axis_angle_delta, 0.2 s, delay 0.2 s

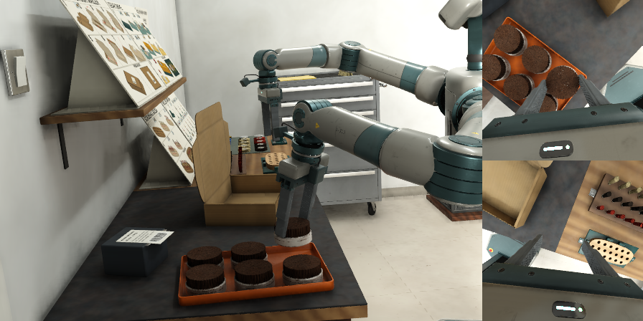R 677 -282 168, -1 0 -100, 42 -91 0, 100. L 513 405 93, 24 -13 -96, -47 -88 0, 78. Base. Camera 333 1547 519, 24 -94 -23, -97 -23 -8

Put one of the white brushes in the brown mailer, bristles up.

right position: 0.0 0.0 0.0
left position: 0.1 -7.8 2.6; rotation: -0.02 -0.09 -1.00 2.2; gripper: 6.8
base: 0.0 0.0 0.0
